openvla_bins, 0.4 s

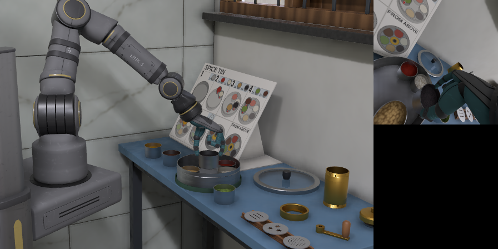R 63 77 1530, -2 96 27, 100 2 -1, 35, tips 12 6 105, 13 69 105, 5 38 53. Base. Camera 1384, 1 -96 -27

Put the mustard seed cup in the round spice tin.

128 129 129 128 128 128 63 128 128 128 128 128 128 128 128 128 128 128 128
